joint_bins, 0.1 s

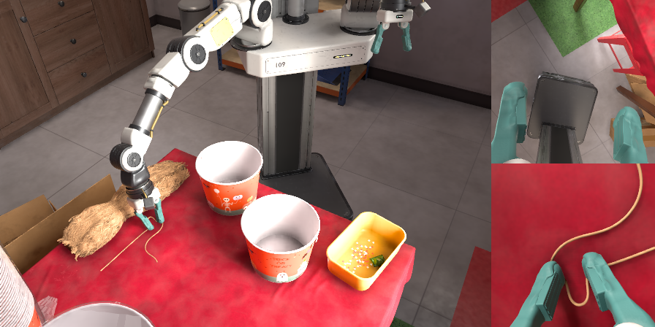R joints 53 91 18 35 0 52 -85, 489 -544 717, 27 16 -95, 53 -85 0, 17. L joints -20 -16 -8 133 -3 47 13, 363 120 1060, 27 -5 -96, -1 -100 5, 72. Torso joints 638. Camera 1283 -431 1560, -75 13 -65, 21 98 -4

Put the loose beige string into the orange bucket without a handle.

128 128 128 127 128 128 128 39 128 128 128 128 128 128 128 255 128
